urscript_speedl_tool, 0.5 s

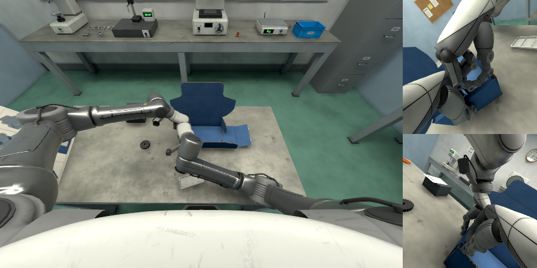R -101 597 390, -10 96 28, -24 -29 93, 0, tips 19 46 119, 20 56 121, 7 48 68, -11 47 60. L -106 635 441, -6 100 1, -100 -6 2, 3, tips 17 -40 133, 28 -59 133, 5 -59 132, -12 -46 60. Base. Head 0 56. Camera 677, 0 83 56, 100 0 0

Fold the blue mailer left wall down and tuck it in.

speedl(in_tool([0.000, -0.004, 0.007, 0.00, 0.00, 0.00]), a=5) # right
rq_move(255) # right
set_thumb([0.000, 0.000, 0.000]) # right
set_index([0.000, 0.000, 0.000]) # right
set_middle([0.000, 0.000, 0.000]) # right
set_ring([0.000, 0.000, 0.000]) # right
speedl(in_tool([0.000, -0.003, 0.016, -0.26, 0.00, -0.01]), a=5) # left
rq_move(255) # left
set_thumb([0.000, 0.002, 0.004]) # left
set_index([0.001, -0.004, 0.003]) # left
set_middle([-0.001, 0.001, -0.003]) # left
set_ring([0.002, -0.001, -0.001]) # left
set_base([0.000, 0.000, 0.000])
set_head([0.00, 0.00])
